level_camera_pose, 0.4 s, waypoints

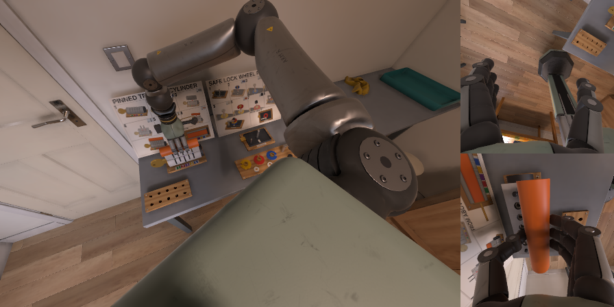R -213 523 399, 0 100 -1, 37 -1 -93, 32, tips 0 -25 143, 23 25 146, 0 25 146, -23 25 146. L -505 258 16, 0 100 0, 75 0 66, 126, tips 0 76 145, 23 -74 147, 0 -74 147, -23 -74 147. Base. Head -41 56. Camera 688, 0 83 56, 100 0 0
R447631350500600499537499407032t500500500i500500500m500500500r500500500 L374565254500600500575500566126t500500500i500500500m500500500r500500500 B500500500 E500500

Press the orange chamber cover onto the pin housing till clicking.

R444635357499600499537499407018t500540478i500475491m500474491r500474491
